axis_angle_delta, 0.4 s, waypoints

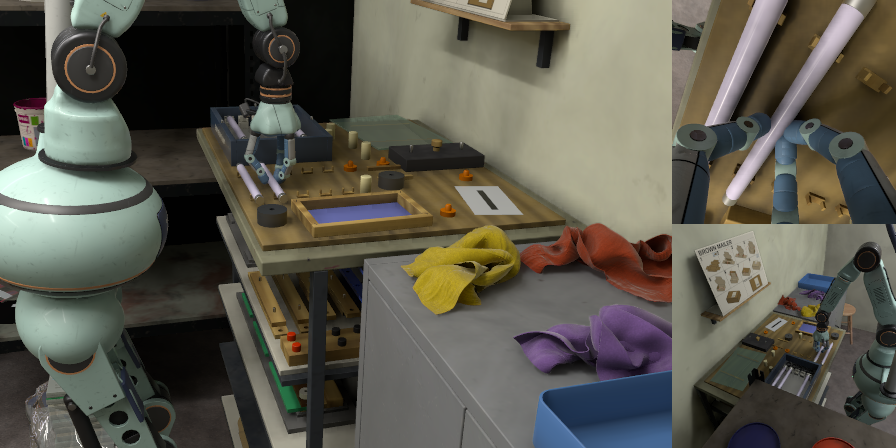R 321 15 34, 0 0 -100, 100 -2 0, 8, tips 0 -20 147, 6 5 147, -5 5 147. Base. Camera -3 -1356 495, 29 88 -37, 95 -30 3

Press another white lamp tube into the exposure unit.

position: 0.0 0.0 1.7; rotation: 0.78 0.62 -0.04 0.3; gripper: 2.5; thumb: 0.0 2.7 -1.6; index: -3.0 -1.8 -2.8; middle: 3.0 -1.9 -2.9
base: 0.0 0.0 0.0
